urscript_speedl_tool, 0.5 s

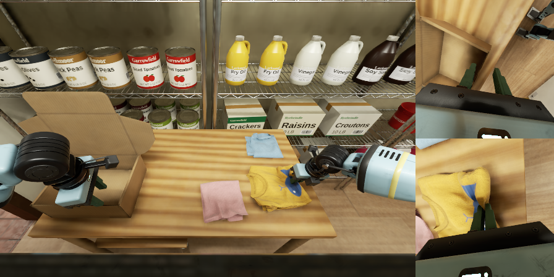R 363 593 358, -11 97 21, 99 10 2, 5. L -311 436 220, -5 99 14, 20 15 -97, 39. Base. Head 0 44. Camera 1439, 0 69 72, 100 0 0

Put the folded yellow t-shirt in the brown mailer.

speedl(in_tool([0.015, -0.031, -0.067, 0.00, 0.00, 0.00]), a=5) # right
rq_move(255) # right
speedl(in_tool([0.000, 0.000, 0.000, 0.00, 0.00, 0.00]), a=5) # left
rq_move(165) # left
set_base([0.000, 0.000, 0.000])
set_head([0.00, 0.00])
